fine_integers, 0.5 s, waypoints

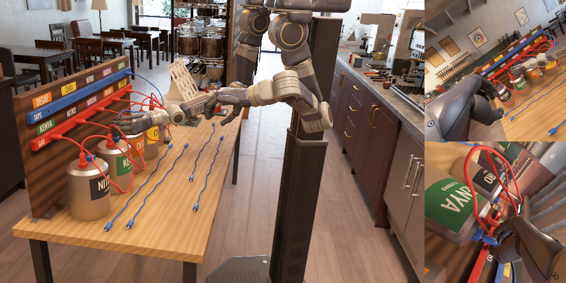R 630 -56 246, 95 -28 -12, 28 96 0, 10, tips 15 36 123, 21 66 126, 4 57 123, -12 58 122, -28 59 110. L 287 269 397, 37 -31 -88, -78 41 -47, 27, tips 15 -26 124, 21 -67 125, 4 -68 125, -13 -68 121, -27 -70 109. Base. Camera 447 1282 734, -13 -92 -37, -99 13 4
62977,-5560,24576,2428,16733,-2164,1010,1546,3621,12265,2079,6589,12602,385,5672,12263,-1232,5768,12202,-2751,5938,10958,28681,26885,39735,-14635,24952,-6973,2663,1526,-2589,12396,2110,-6716,12506,388,-6787,12521,-1285,-6796,12148,-2712,-7012,10945,0,0,0

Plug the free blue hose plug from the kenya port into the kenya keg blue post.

62934,-5602,24530,2424,16729,-2179,0,1489,3280,12453,2053,5952,12534,393,6061,12497,-1233,5977,12207,-2759,6041,10961,28669,26900,39730,-14624,24945,-6972,2677,1515,-2613,12391,2111,-6712,12508,399,-6753,12522,-1289,-6804,12141,-2707,-7029,10946,8,-9,1
